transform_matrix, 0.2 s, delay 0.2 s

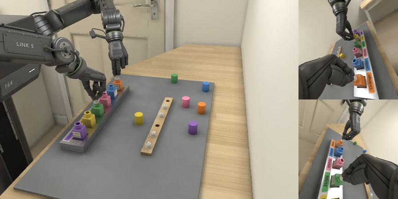R 418 -31 104, 1 1 -100, 50 86 1, 0, tips 11 33 105, 20 37 104, 4 39 104, -8 35 51, -18 33 46. L 418 148 104, 1 0 -100, -50 86 -1, 0, tips 13 -34 104, 20 -41 105, 5 -39 103, -8 -34 50, -18 -34 46. Base. Camera 786 -661 499, -25 83 -51, 96 27 -3
right matrix: -0.864 0.503 0.008 0.418 0.503 0.864 0.006 -0.031 -0.004 0.009 -1.000 0.104; gripper: 0.000; thumb: 0.011 0.033 0.105; index: 0.020 0.037 0.104; middle: 0.004 0.039 0.104; ring: -0.008 0.035 0.051; little: -0.018 0.033 0.046
left matrix: -0.864 -0.504 0.011 0.418 -0.504 0.864 -0.002 0.148 -0.009 -0.007 -1.000 0.104; gripper: 0.000; thumb: 0.013 -0.034 0.104; index: 0.020 -0.041 0.105; middle: 0.005 -0.039 0.103; ring: -0.008 -0.034 0.050; little: -0.018 -0.034 0.046
base: 0.000 0.000 0.000

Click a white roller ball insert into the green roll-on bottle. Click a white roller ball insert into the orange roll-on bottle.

right matrix: -0.836 0.549 -0.002 0.443 0.549 0.836 0.000 -0.036 0.002 -0.001 -1.000 0.134; thumb: 0.014 0.038 0.104; index: 0.020 0.039 0.105; middle: 0.006 0.044 0.105; ring: -0.008 0.035 0.052; little: -0.017 0.033 0.046
left matrix: -0.834 -0.551 -0.001 0.443 -0.551 0.834 -0.001 0.140 0.002 0.000 -1.000 0.134; thumb: 0.013 -0.036 0.103; index: 0.020 -0.042 0.105; middle: 0.005 -0.043 0.104; ring: -0.008 -0.033 0.051
